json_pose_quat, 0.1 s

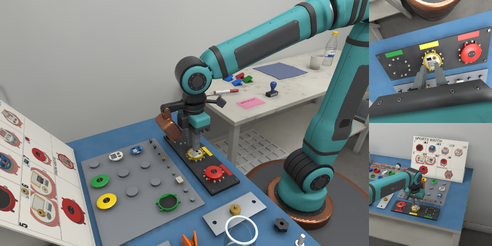R 519 -34 855, 0 0 -100, -20 98 0, 21. Camera 707 527 1302, -23 -82 -53, -96 29 -3
{"arm": {"position": [0.519, -0.034, 0.855], "rotation": [0.000, -0.099, 0.995, -0.001], "gripper": 0.021}}

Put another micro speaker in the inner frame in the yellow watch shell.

{"arm": {"position": [0.570, -0.071, 0.861], "rotation": [0.000, -0.100, 0.995, -0.002]}}
